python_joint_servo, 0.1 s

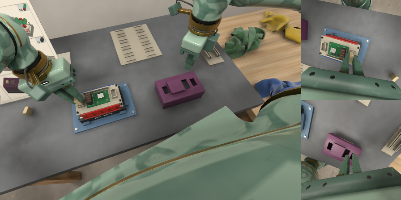R joints 86 73 -79 136 -129 114 -5, 334 -289 123, -1 0 -100, 50 -86 0, 9. L joints 66 25 -60 108 127 -131 -66, 402 63 95, -14 -19 -97, 15 97 -21, 11. Torso joints 354. Base. Head -29 62. Camera 117 -31 471, 41 -23 -88, -48 -88 0
right.servo_j([1.493, 1.273, -1.376, 2.372, -2.245, 1.986, -0.088])
right.gripper.move(0.009)
left.servo_j([1.153, 0.434, -1.049, 1.891, 2.210, -2.293, -1.157])
left.gripper.move(0.011)
torso.move(0.354)
base.move(0.000, 0.000, 0.000)
head.move(-0.501, 1.083)

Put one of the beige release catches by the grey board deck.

right.gripper.move(0.010)
left.servo_j([1.152, 0.437, -1.049, 1.886, 2.206, -2.295, -1.164])
left.gripper.move(0.000)
